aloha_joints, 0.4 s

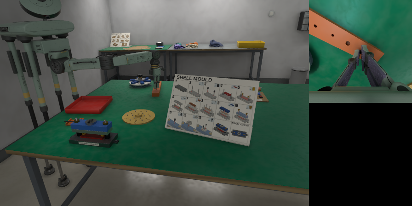R joints -15 93 -91 52 -87 91 9, 735 446 62, 0 0 -100, 86 -52 0, 5. Torso joints 611. Base. Camera 1608 -820 552, -53 76 -38, 83 56 -5
[-0.265, 1.628, -1.592, 0.911, -1.515, 1.591, 0.149, 0.04, 0.611, 0.000, 0.000, 0.000]

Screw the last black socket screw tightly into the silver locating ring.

[-0.193, 1.683, -1.558, 0.983, -1.480, 1.644, 0.115, 0.00, 0.611, 0.000, 0.000, 0.000]
